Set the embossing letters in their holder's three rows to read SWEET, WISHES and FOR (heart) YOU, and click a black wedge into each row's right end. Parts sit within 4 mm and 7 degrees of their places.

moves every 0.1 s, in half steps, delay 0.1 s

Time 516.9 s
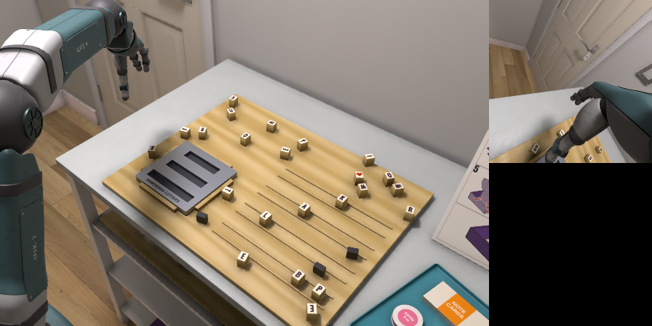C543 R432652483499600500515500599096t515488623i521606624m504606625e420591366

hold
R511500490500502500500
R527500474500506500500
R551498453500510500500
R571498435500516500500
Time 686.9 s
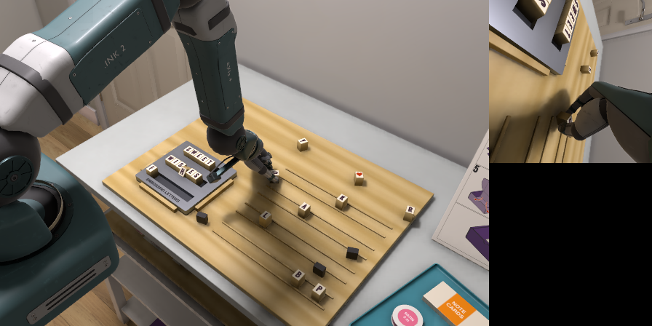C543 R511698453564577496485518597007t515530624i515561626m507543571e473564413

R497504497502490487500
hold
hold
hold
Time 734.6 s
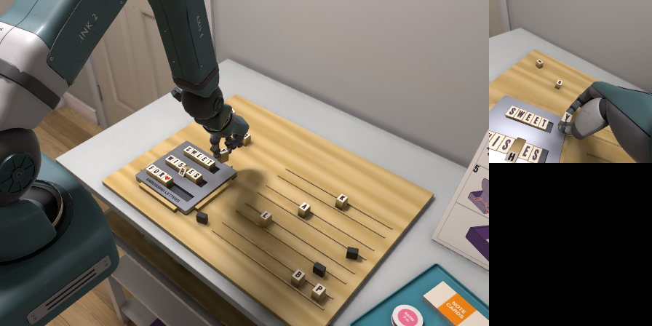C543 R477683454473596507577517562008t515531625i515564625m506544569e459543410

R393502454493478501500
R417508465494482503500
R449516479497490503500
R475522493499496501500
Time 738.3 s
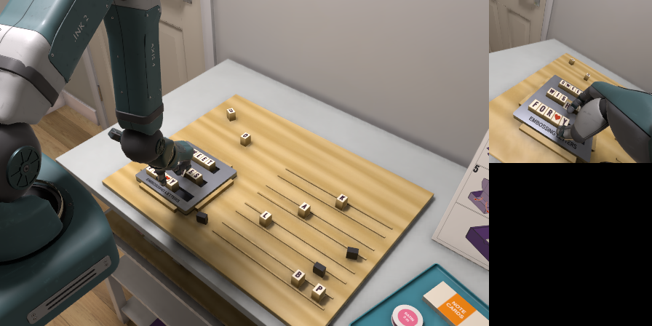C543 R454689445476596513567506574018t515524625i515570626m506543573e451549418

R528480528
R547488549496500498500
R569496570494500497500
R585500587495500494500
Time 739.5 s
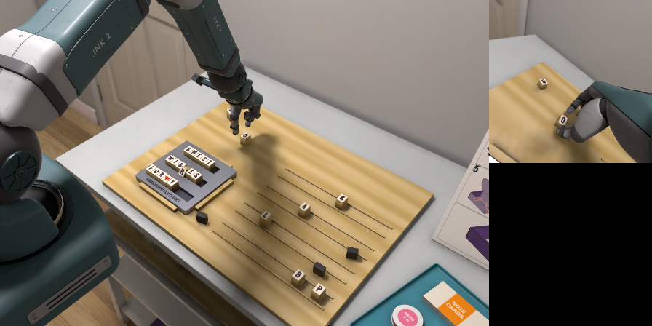C543 R495689487484599501565509576018t515524625i515570626m506544574e463562418

R503514500
R499516499
R499512499
hold
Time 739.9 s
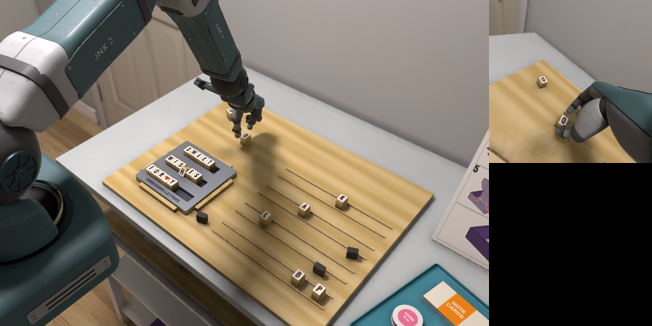C543 R495692487484599502564509576018t515524625i515570626m506544574e464564419

hold
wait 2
R504506502
R508512503
R506518503
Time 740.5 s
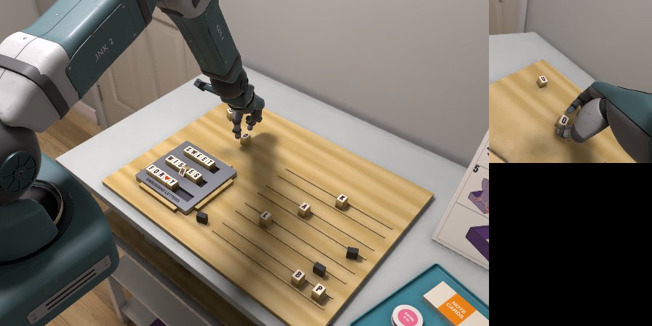C543 R495693487484599502565509576018t515524625i515570626m506544574e464566419

R501520501
R500516500
R500512500
hold
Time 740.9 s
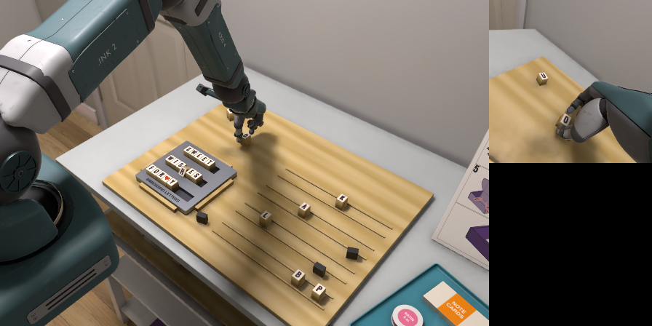C543 R496696487484599502565509576018t515524625i515570626m506544574e465569420

hold
hold
Rt500506500i500494500
hold
Rt500506500i500494500
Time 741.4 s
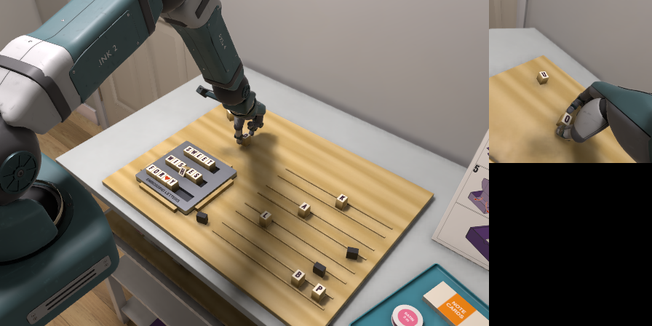C543 R496697487484599502565509576014t516526625i515568626m506544574e465569420

Rt499505500i500494500
Rt499503500i500494500
Rt500504499i500496499
R500492497t501505498i501496498m500500497
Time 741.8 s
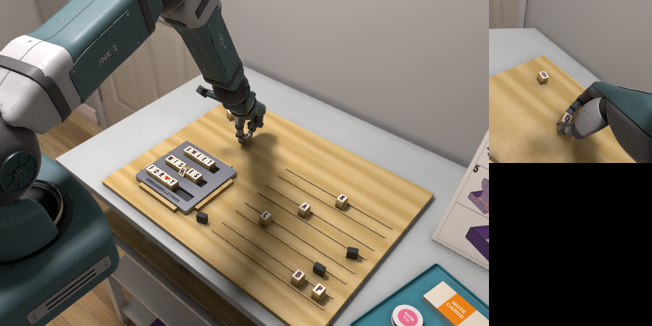C543 R496697487484599502565509576009t515529625i515563626m506544574e465569420

R500476497
R499460499m500500497
R496450496m500500497
R489454488499500501500
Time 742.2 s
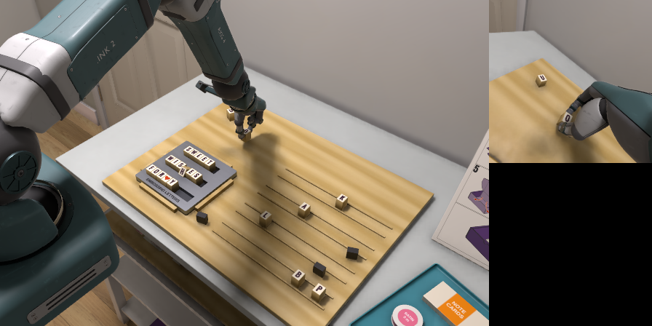C543 R496691487485599502565508576009t515530624i516564625m506544571e464562418

R483466478
R468480459497502503500
R448490434497502506500
R432496416495502507500
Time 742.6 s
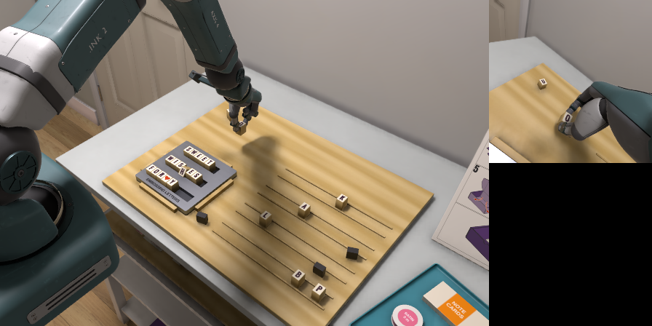C543 R490684480483599501565510575009t515530624i516564625m507544569e461553415

R422498406494502508500
R419498403494502508500
R421498402494502508500
R424498405495502507500
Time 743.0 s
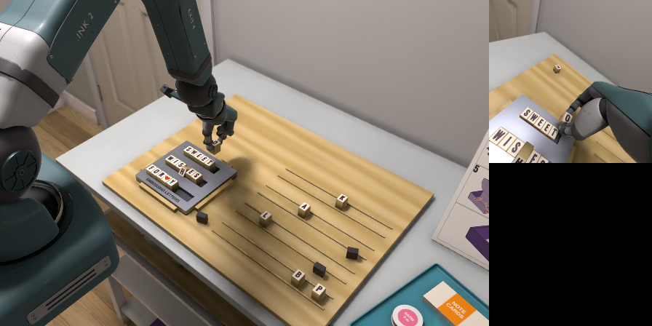C543 R474683459478597498566516574009t515530624i516564625m507544569e456543412

R426500410495500507500
R439506431494498505500
R464516460
R485522484
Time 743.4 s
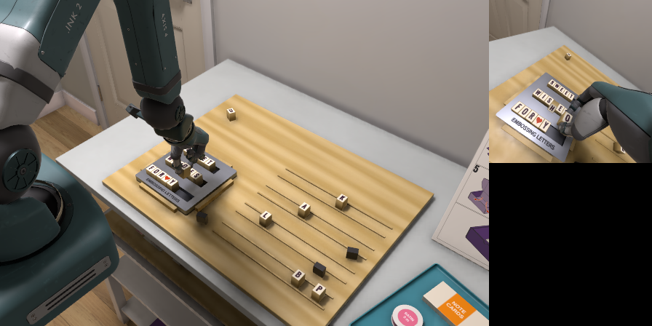C543 R460684442474597495565521573009t515530624i516564625m507544569e453541412

R495528494499500501500
R497528500
R497524500
R500514500
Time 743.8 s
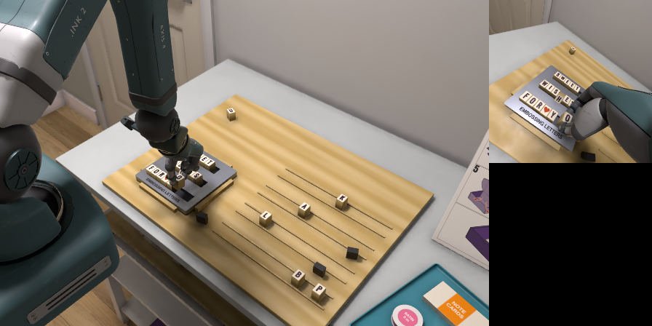C543 R458690441473596495565522573009t515530624i516564625m507544569e454546415

hold
hold
R500500500
hold
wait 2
